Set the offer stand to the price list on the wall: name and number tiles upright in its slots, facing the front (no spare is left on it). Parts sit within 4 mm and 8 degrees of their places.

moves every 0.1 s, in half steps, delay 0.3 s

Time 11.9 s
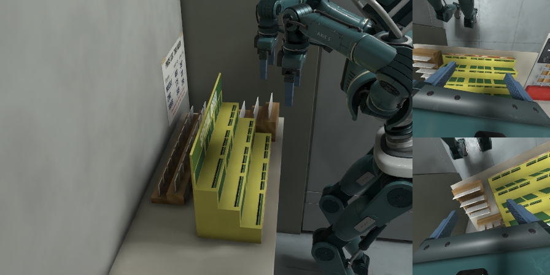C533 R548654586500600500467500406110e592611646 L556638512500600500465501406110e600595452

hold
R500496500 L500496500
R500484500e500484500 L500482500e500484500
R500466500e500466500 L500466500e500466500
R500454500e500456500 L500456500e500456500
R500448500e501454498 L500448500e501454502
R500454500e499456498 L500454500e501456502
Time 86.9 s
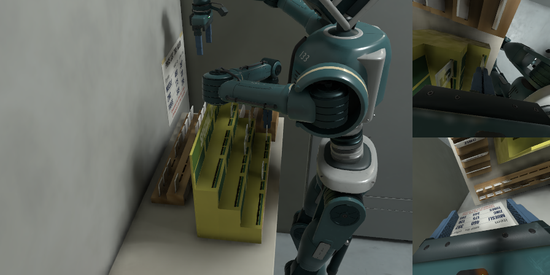C533 R493642618500600500473500404110e562604645 L547698566498599490598500482002e504629512

L501506504
L501506502504500499500
L499508498508500498500
L499508496510500497500
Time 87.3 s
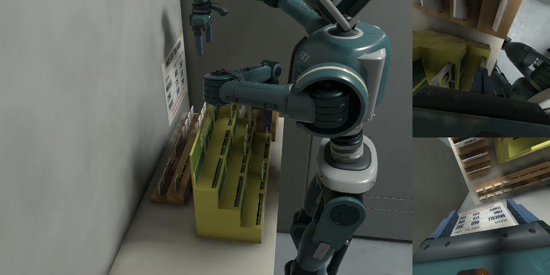C533 R493642618500600500473500404110e562604645 L547700566498599489598500481002e505630513

L499508496510500497500
L498508494510500497500
L500510494508500498500
L499510498
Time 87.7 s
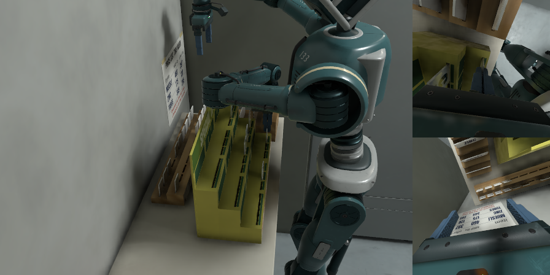C533 R493642618500600500473500404110e562604645 L547702566499600495598500481002e503632510

L500510500
L500500500
hold
L500500500500500500500
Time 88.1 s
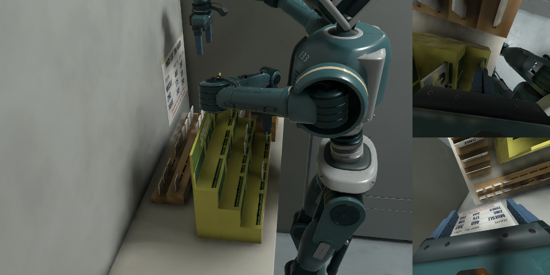C533 R493641618500600500473500404110e562604645 L547704565500600499598500481002e502633508

hold
hold
hold
L500500500500500500518
hold
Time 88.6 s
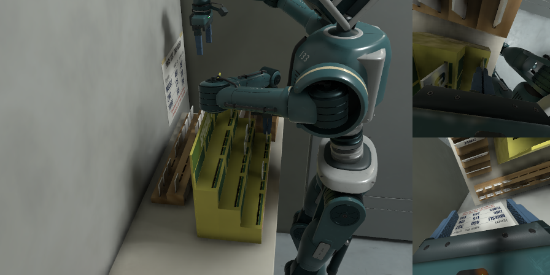C533 R493642618500600500473500404110e562604645 L547704565500600499598500481002e502633507

hold
hold
hold
L498482501500498500500
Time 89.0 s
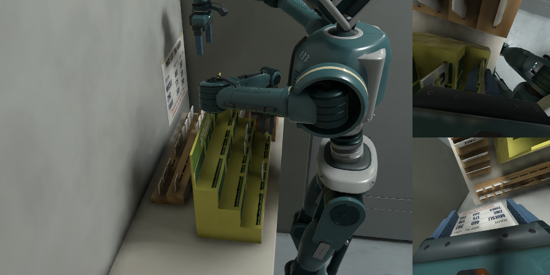C533 R493642618500600500473500404110e562604645 L547704565500600499598500481020e502633507

L498456501500496500500
L488428495500478500500
L475406486500452500500
L457394481500434500500
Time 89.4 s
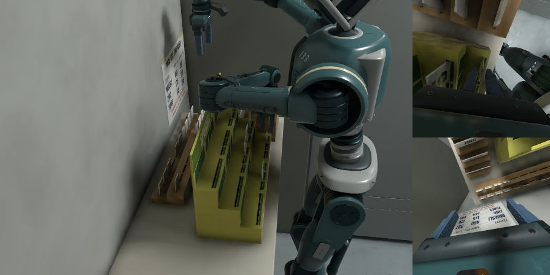C533 R493642618500600500473500404110e562604645 L547699565500600500598500482020e501630507

L442392479500428500500
L431394476500426500500e483440447
L424398476500426500500e486438444
L419402478500428500500
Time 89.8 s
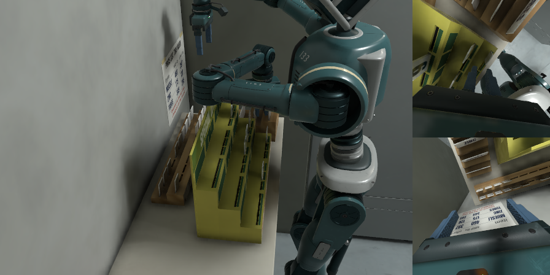C533 R493642618500600500473500404110e562604645 L538677561500600500596500527020e496620498

L414406477500428500500
L410418478498428499500
L404430478498426499500
L391460477500428500500e499476461
